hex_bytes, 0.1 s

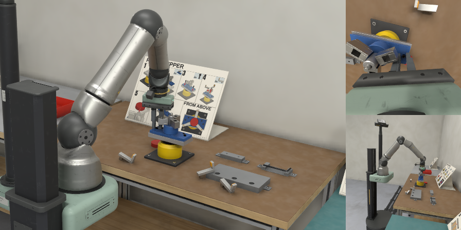R -29 728 1995, 0 100 0, -97 0 25, 15. Base. Camera 1691, 1 32 95, 100 -4 0

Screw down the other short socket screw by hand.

800800800801803561C8F800800800
